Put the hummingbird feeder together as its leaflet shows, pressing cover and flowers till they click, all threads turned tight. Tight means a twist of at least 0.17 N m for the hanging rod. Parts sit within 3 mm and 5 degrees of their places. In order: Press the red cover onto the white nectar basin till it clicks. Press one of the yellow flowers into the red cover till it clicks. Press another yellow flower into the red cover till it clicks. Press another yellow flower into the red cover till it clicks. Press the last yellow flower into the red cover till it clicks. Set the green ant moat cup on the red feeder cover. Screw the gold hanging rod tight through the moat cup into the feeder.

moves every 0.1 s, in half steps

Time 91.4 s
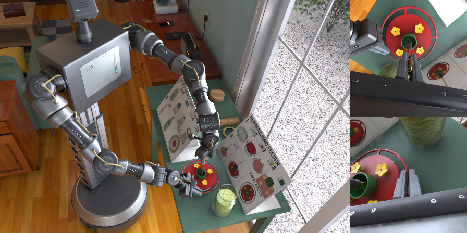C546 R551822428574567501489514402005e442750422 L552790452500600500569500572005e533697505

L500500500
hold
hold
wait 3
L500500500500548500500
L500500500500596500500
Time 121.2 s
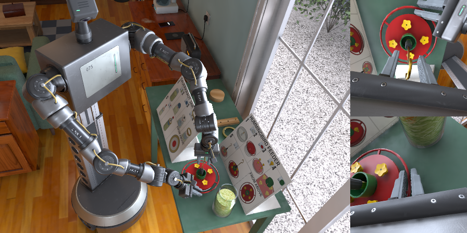C546 R551822428574567501489514402011e442750422 L552791452500600500400500500040e532692503

R500492500 L500488500
R498480498 L500472500
R493468495 L500450500
R483464495 L498434500
R467460499 L490424508
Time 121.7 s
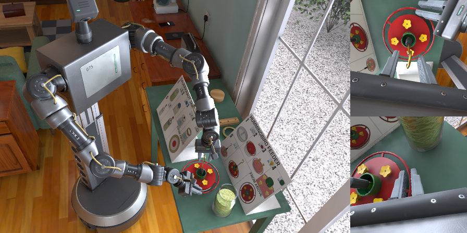C546 R550817427574567501489514402011e438750416 L552782452500600500400500500040e533685505

R447458501 L477428527
R433458502 L464440544
R429460503 L453454557
R441466502 L454466555
R460476502 L468478540
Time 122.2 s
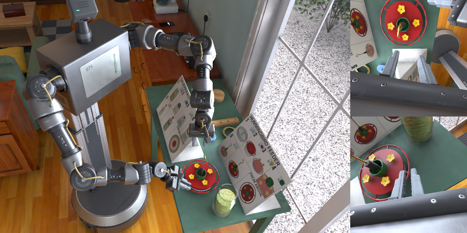C546 R534806427574567501489514402011e422753403 L543768462501600500400501500040e541672518

R478488503 L482490522
R492498500 L493498508
hold
hold
R500498500
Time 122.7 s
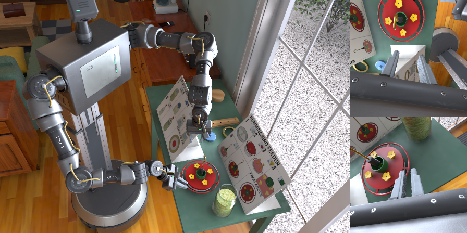C546 R531805427574568501489514402011e419753402 L541766465500600500400500500040e542671521

hold
hold
hold
hold
hold
